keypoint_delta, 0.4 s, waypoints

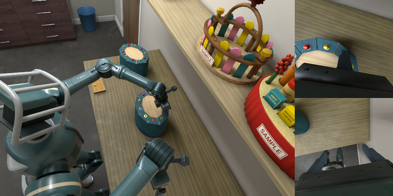R 65 667 181, 0 100 0, 33 0 -94, 110. L 175 892 620, 33 94 12, 33 0 -94, 0. Base. Camera 1080, 6 79 61, 100 -7 0

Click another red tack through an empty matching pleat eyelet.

R501500500 L503527501500501496497501504 B500500500
